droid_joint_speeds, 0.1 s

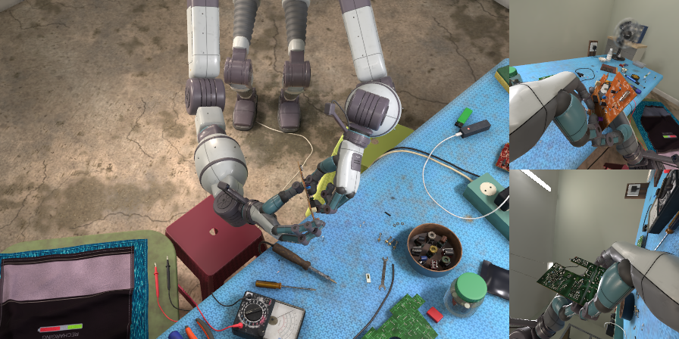R joints 89 -2 -20 55 133 -46 3, 989 133 151, -22 81 54, 97 21 8, 99, tips 22 -3 154, 30 121 155, 6 112 154. L joints 93 17 -13 92 34 -84 54, 979 138 156, 22 -63 -75, -95 -33 0, 6, tips 24 -39 133, 27 -75 135, 9 -55 91. Torso joints 165. Camera 1746 44 1397, -56 -3 -83, -6 100 0

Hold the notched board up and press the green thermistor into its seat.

[0.00, 0.00, 0.00, 0.00, 0.00, 0.00, 0.00, 0.29, 0.000, 0.000, 0.000, 0.000, 0.000, 0.000, 0.000, 0.000, 0.000, 0.00, 0.00, 0.00, 0.00, 0.00, 0.00, 0.00, 0.94, 0.000, 0.000, 0.000, 0.000, 0.000, 0.000, 0.000, 0.000, 0.000, 0.000]
